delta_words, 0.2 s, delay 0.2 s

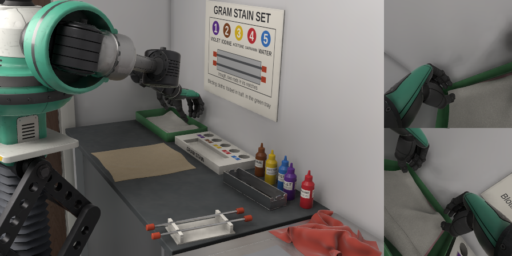R -4 505 1711, 22 96 19, 59 -29 76, 19, tips 15 30 125, 21 64 125, 4 64 125, -12 64 122, -28 66 109. L -80 510 1883, 25 96 13, -73 28 -63, 19, tips 15 -30 125, 21 -63 125, 4 -64 126, -12 -65 122, -28 -67 109. Base. Camera 1422, 0 31 95, 100 -1 0

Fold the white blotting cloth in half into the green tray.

R left 10 up 33 near 23 tipaway 0 open 7t500496500i500504500m500504500r500504500l500504500 L left 14 up 33 near 18 open 7t500504500i500496500m500497500r500497500l500496500 B500500500
